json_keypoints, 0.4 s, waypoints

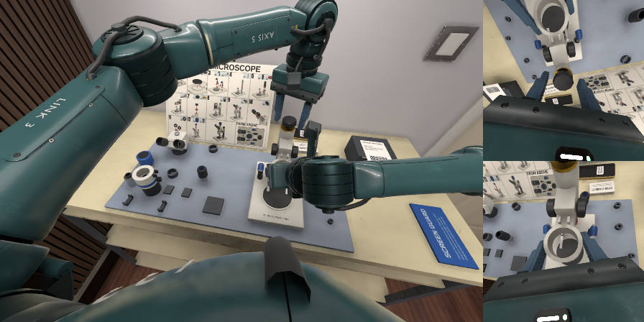R 425 -37 995, 69 18 -70, 25 -97 0, 66. L 531 -38 1075, 1 1 -100, 44 90 2, 55. Base. Head 10 46. Camera 109 14 1344, 68 12 -72, 17 -99 0
{"right": {"points": [343.0, -58.5, 1079.9, 414.5, 4.8, 995.4, 436.1, -78.4, 995.2]}, "left": {"points": [529.7, -39.6, 1195.4, 547.9, -4.4, 1076.1, 514.8, -72.1, 1074.8]}, "base": [0.0, 0.0, 0.000], "head": [0.173, 0.802]}

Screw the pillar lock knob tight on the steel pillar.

{"left": {"points": [529.7, -39.5, 1195.4, 546.7, -6.8, 1075.9, 515.8, -69.6, 1074.8]}, "base": [-0.1, 0.0, 0.000], "head": [0.171, 0.801]}
